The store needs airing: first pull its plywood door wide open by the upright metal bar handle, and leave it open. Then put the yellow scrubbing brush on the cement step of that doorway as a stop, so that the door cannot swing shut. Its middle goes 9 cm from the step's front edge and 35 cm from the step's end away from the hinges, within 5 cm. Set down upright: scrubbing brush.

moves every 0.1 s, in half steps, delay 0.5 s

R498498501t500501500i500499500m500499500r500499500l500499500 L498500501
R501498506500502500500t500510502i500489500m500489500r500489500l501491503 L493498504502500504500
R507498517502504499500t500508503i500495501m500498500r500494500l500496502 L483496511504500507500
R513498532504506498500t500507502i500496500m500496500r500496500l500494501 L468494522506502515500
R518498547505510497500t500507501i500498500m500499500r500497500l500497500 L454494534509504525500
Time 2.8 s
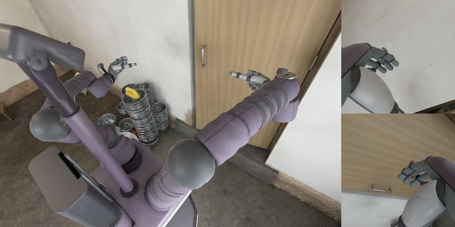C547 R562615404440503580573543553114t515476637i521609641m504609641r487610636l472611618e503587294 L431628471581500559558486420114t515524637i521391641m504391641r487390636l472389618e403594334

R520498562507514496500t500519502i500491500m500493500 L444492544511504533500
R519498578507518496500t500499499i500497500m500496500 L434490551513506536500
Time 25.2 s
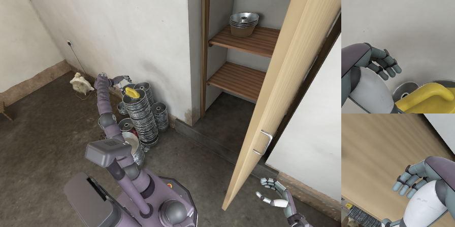C547 R582721327420513559559499581054t515508639i521577641m504577641r487577636l472580621e529745244 L385734552533589530447544427075t515503640i521413641m504413641r488412636l473409621e380705435

Lt500495500i500512500m500512500r500512500l500512500
L499500498t500493500i500506500m500505500r500505500l500505500
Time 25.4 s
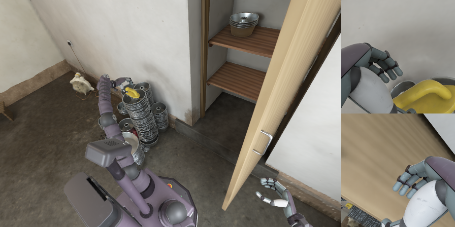C547 R582721327420513559559499581054t515508639i521577641m504577641r487577636l472580621e529745244 L387739554533590530447544427060t515496640i521421641m504420641r488420636l473417621e380706435

Lt500490500i500505500m500505500r500505500l500506500
Lt500489500
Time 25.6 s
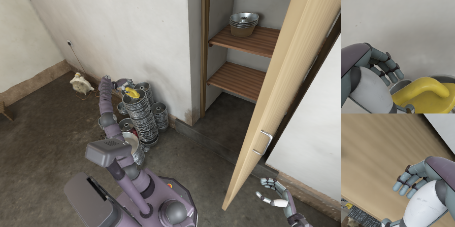C547 R582721327420513559559499581054t515508639i521577641m504577641r487577636l472580621e529745244 L388742554533590530447544427046t515490640i521428641m504428641r488427636l473424621e380706436

Lt500498499i500503499m500502499r500507500l500507500
L499496498t501493498i499507497m500503498r500505500
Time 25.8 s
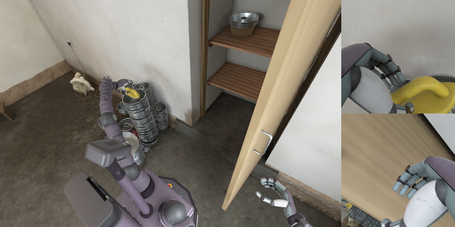C547 R582721327420513559559499581054t515508639i521577641m504577641r487577636l472580621e529745244 L388743555533589530447544427036t515487640i521436641m504436641r487435636l473432621e380706436

L499488498t501487496i499510495m500505497r500502499
L499474498t501484496i499509496r500502499
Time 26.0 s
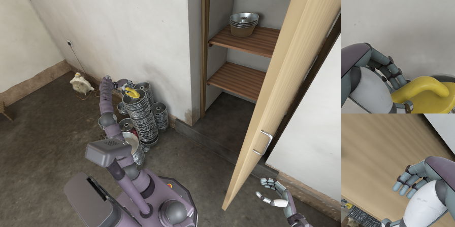C547 R582721327420513559559499581054t515508639i521577641m504577641r487577636l472580621e529745244 L388743555533589530447544427026t515483640i521442641m504442641r487442636l473438621e380706436

L496456497t500483497i500510497m500505499l500502500
L494440492
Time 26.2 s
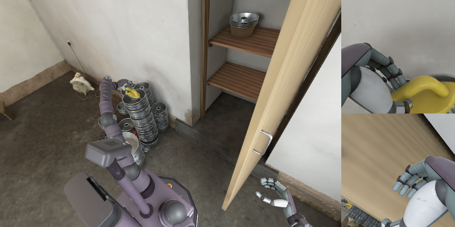C547 R582721327420513559559499581054t515508639i521577641m504577641r487577636l472580621e529745244 L388743555533589530447544427023t515480640i521442641m504442641r487443636l473441621e380706436

L488432486t500485497
L485430481
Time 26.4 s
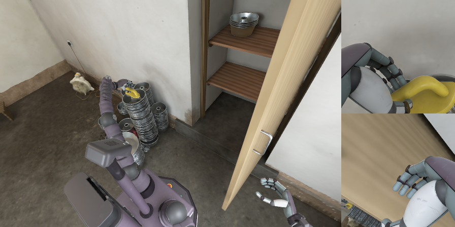C547 R582721327420513559559499581054t515508639i521577641m504577641r487577636l472580621e529745244 L388743555533589530447544428023t515482640i521443641m504443640r487446637l473444621e380706436

L485442481r501502499
L489456483
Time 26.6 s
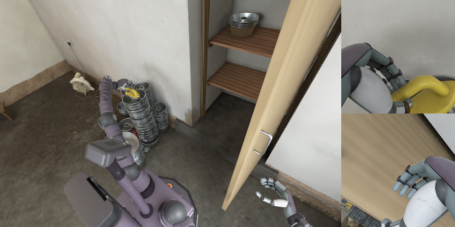C547 R582721327420513559559499581054t515508639i521577641m504577641r487577636l472580621e529745244 L388741555533590530447544427021t516480639i521444640m504444640r487446636l473445621e380706436

L492476489
hold
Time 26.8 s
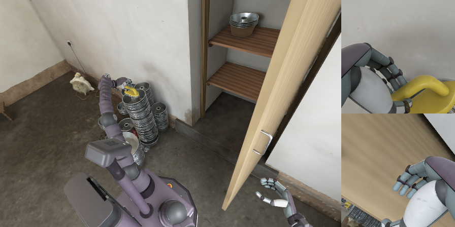C547 R582721327420513559559499581054t515508639i521577641m504577641r487577636l472580621e529745244 L388737554533589530447544427021t516480639i521444641m504444641r487446636l473447621e381706436

hold
hold
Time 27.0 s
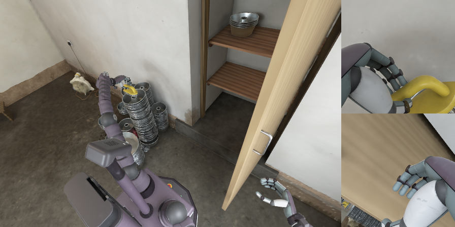C547 R582721327420513559559499581054t515508639i521577641m504577641r487577636l472580621e529745244 L387731553533589530447544427021t516480639i522444641m504444641r487446636l473447621e381706436

L500498500
hold
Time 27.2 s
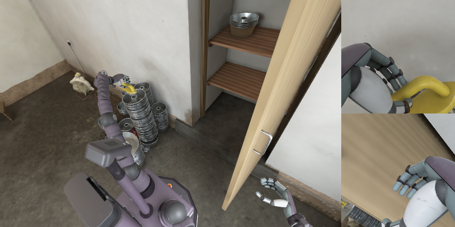C547 R582721327420513559559499581054t515508639i521577641m504577641r487577636l472580621e529745244 L386727551533589530447544427021t516480639i522444641m504444641r488446636l473447621e381705435

L509498495
L522496486
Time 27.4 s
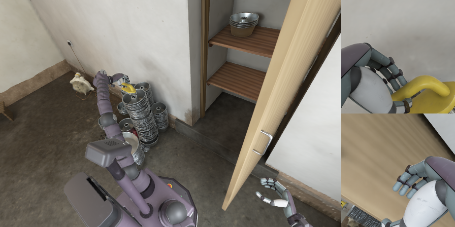C547 R582721327420513559559499581054t515508639i521577641m504577641r487577636l472580621e529745244 L385725551533589530447544427021t515480639i522444641m504444641r488447636l473447621e381705435

L544494476
L568492466
L591496458
L609500453500502500500
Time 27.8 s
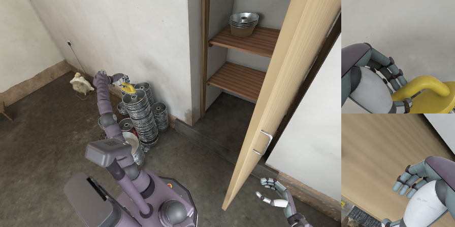C547 R582721327420513559559499581054t515508639i521577641m504577641r487577636l472580621e529745244 L385725551533589530447544427021t515480639i522444641m504444641r488447636l473447621e381705435

L619508452
L623514454501504502500
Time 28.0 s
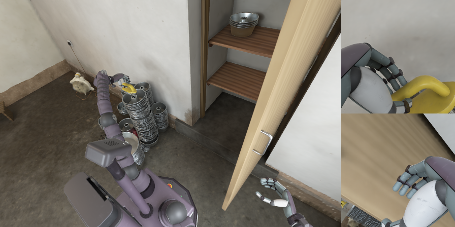C547 R582721327420513559559499581054t515508639i521577641m504577641r487577636l472580621e529745244 L388725550533589530447544427021t515480639i522444641m504444641r488447636l473447621e381704434

L625520458501504502500
L624524461501504502500
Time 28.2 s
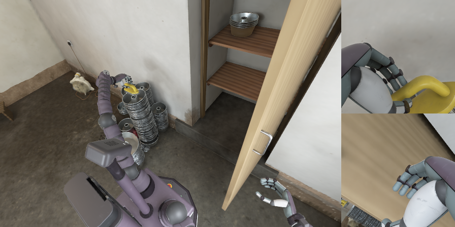C547 R582721327420513559559499581054t515508639i521577641m504577641r487577636l472580621e529745244 L394725547533589530447544427021t515480639i522444641m504444641r488447636l473447621e383700429

L626528464501504502500i498511496r500501500
L625532467501504502500
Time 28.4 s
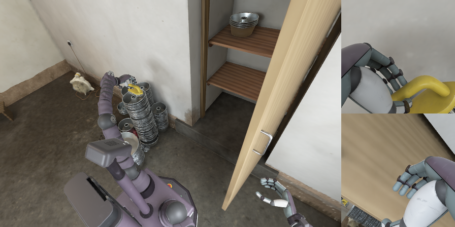C547 R582721327420513559559499581054t515508639i521577641m504577641r487577636l472580621e529745244 L404725543534589530447544428021t515480639i522444641m504444641r488447636l473447621e384695423

L624536470501506502500
L623542470
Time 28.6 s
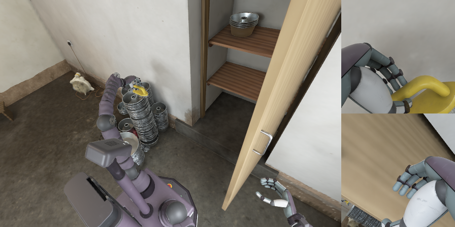C547 R582721327420513559559499581054t515508639i521577641m504577641r487577636l472580621e529745244 L415727539533589530446544428021t515480639i522444641m504444641r488447636l473447621e386691417

L622544473503504501500
L623548475503504501500
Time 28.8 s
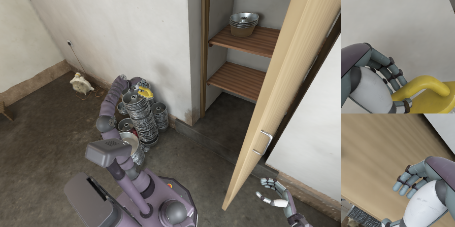C547 R582721327420513559559499581054t515508639i521577641m504577641r487577636l472580621e529745244 L426729535533590529445544429021t515480639i522444641m504444641r488447636l473447621e387689413

L622550478503506501500
L618554480
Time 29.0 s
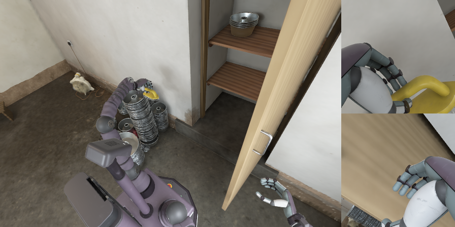C547 R582721327420513559559499581054t515508639i521577641m504577641r487577636l472580621e529745244 L437732533533590529444544430020t515480639i521444641m504444641r488447636l473447621e388688411

L618558482501504502500
L616560483501504502500
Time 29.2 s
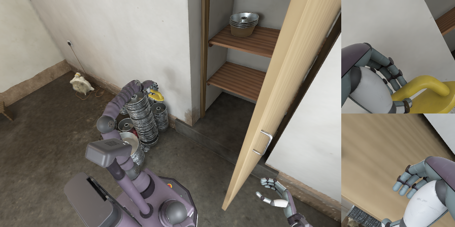C547 R582721327420513559559499581054t515508639i521577641m504577641r487577636l472580621e529745244 L448736530533590529442543431020t515480639i521444641m504444641r488447636l473447621e389688411

L617564485503506501500
L615566486503506501500
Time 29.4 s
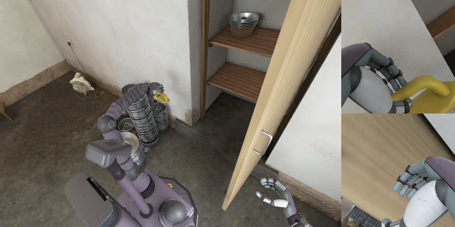C547 R582721327420513559559499581054t515508639i521577641m504577641r487577636l472580621e529745244 L459740528533590529441544432020t515480639i521444641m504444641r488447636l473447621e390688412

L611570488
L608572490503504501500
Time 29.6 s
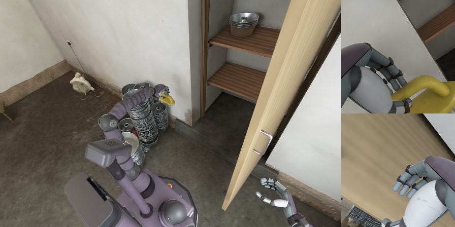C547 R582721327420513559559499581054t515508639i521577641m504577641r487577636l472580621e529745244 L469745526533590529440544433020t515480639i521444641m504444641r488447636l473447621e393688414

L605574493503504501500
L605578496503504501500t500485497m501505497
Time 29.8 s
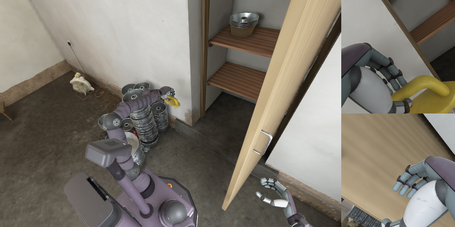C547 R582721327420513559559499581054t515508639i521577641m504577641r487577636l472580621e529745244 L480751525533590528439543434020t515480639i521444641m504444641r488447636l473447621e397689417

L601582498503504501500
L599586499503504501500
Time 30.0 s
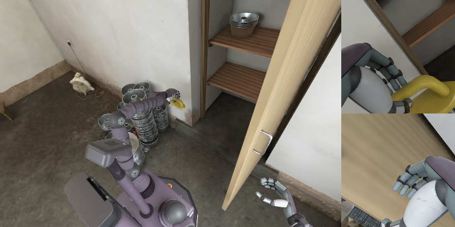C547 R583721327420513559559499580054t515508639i521577641m504577641r487577636l472580621e529745244 L490757524533590528437543435020t515480639i521444641m504444641r488447636l473447621e403690420

L594590502502504499500
L593594504502504499500
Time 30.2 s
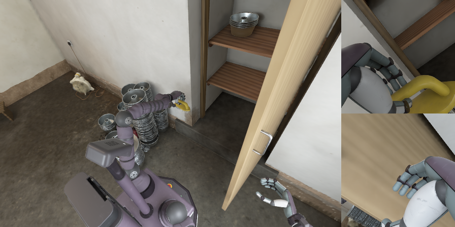C547 R583721327420513559559499580054t515508639i521577641m504577641r487577636l472580621e529745244 L500764523533590528437543436020t515480639i521444641m504444641r488447636l473447621e412691422

L586598508500504500500
L583602510501504502500
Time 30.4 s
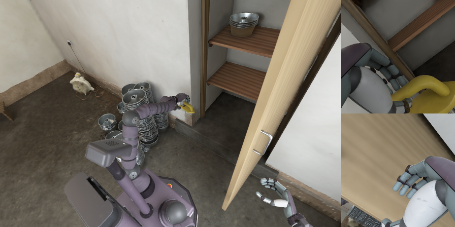C547 R583721327420513559559499580054t515508639i521577641m504577641r487577636l472580621e529745244 L509771523533590528436543437020t515480639i521444641m504444641r488447636l473447621e422694424

L577604513
L573608513502502499500
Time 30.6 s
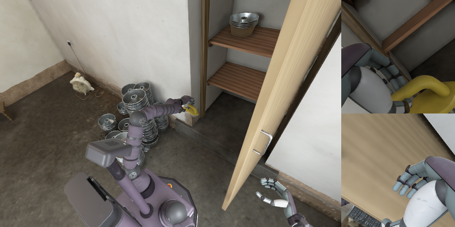C547 R583721327420513559559499580054t515508639i521577641m504577641r487577636l472580621e529745244 L518778523533590528434543438020t515480639i521444641m505444641r488447636l473447621e431697426

L566610517502502499500
L559616521502502499500
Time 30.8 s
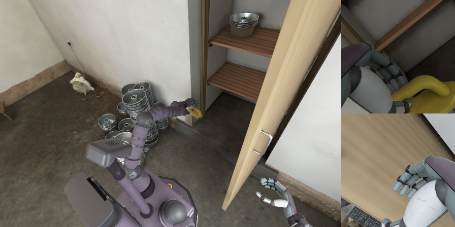C547 R583721327420513559559499580054t515508639i521577641m504577641r487577636l472580621e529745244 L526787523533590528434544439020t515480639i521444641m505444640r488447636l473447621e439703429

L550618525
L542620527
